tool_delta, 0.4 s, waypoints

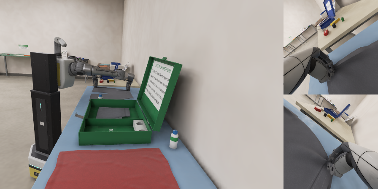R -141 541 2154, -1 100 2, -20 -2 98, 1, tips 19 50 128, 24 67 134, 6 68 134, -11 68 131. L -567 541 2192, 0 100 2, 22 2 -97, 0, tips 19 -49 129, 24 -64 134, 6 -65 134, -11 -65 131. Base. Camera 557, 2 26 96, 100 -8 0

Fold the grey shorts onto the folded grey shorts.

R500495501500500500499t500512495i499486496m500493498r500496500 L501505501500500500500t498499500i499507499m500503500r500504500 B500500500
